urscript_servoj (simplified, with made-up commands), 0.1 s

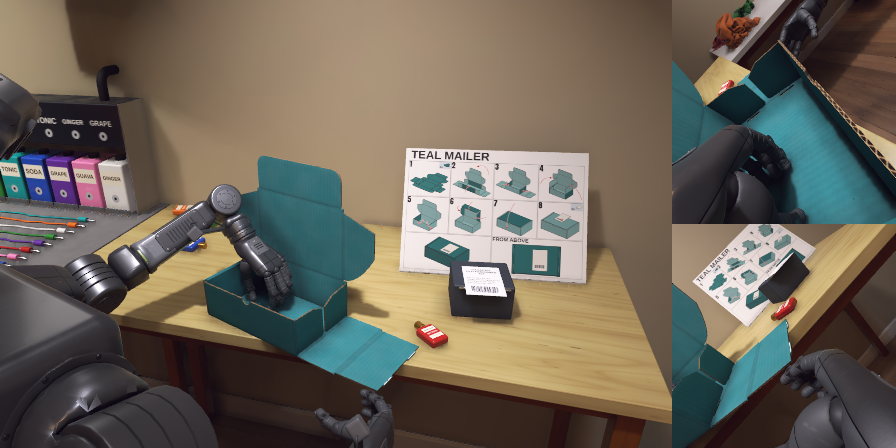R joints -11 1 12 119 62 -46 31, 428 -154 -12, 40 90 -18, 90 -42 -9, 73, tips 15 4 125, 21 91 126, 4 93 125, -13 90 122, -28 92 108. L joints 62 17 -29 59 72 -97 -69, 575 145 17, 1 -1 -100, 3 100 -1, 41, tips 15 -19 124, 21 -75 125, 4 -75 125, -13 -76 122, -27 -77 109. Torso joints 263. Base. Camera -130 -514 608, 76 51 -40, 55 -84 -2
right: servoj([-0.1994, 0.0109, 0.2096, 2.0855, 1.0779, -0.8071, 0.5456])
right: rq_move(62)
right: set_thumb([0.015, 0.004, 0.125])
right: set_index([0.021, 0.091, 0.126])
right: set_middle([0.004, 0.093, 0.125])
right: set_ring([-0.013, 0.090, 0.122])
right: set_little([-0.028, 0.092, 0.108])
left: servoj([1.0879, 0.3036, -0.5022, 1.0229, 1.2522, -1.6896, -1.2050])
left: rq_move(145)
left: set_thumb([0.015, -0.019, 0.124])
left: set_index([0.021, -0.075, 0.125])
left: set_middle([0.004, -0.075, 0.125])
left: set_ring([-0.013, -0.076, 0.122])
left: set_little([-0.027, -0.077, 0.109])
set_torso([0.263])
set_base([0.000, 0.000, 0.0000])

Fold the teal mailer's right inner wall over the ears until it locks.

right: servoj([-0.1044, 0.1006, 0.1258, 1.9935, 1.0255, -0.7111, 0.6521])
right: rq_move(75)
right: set_thumb([0.015, 0.006, 0.125])
right: set_index([0.021, 0.088, 0.126])
right: set_middle([0.004, 0.088, 0.125])
right: set_ring([-0.013, 0.087, 0.122])
right: set_little([-0.028, 0.089, 0.109])
left: servoj([1.0741, 0.3033, -0.4978, 1.0115, 1.2570, -1.6790, -1.2209])
left: rq_move(147)
left: set_thumb([0.015, -0.020, 0.124])
left: set_index([0.021, -0.075, 0.126])
set_torso([0.262])
set_base([0.000, 0.000, 0.0001])
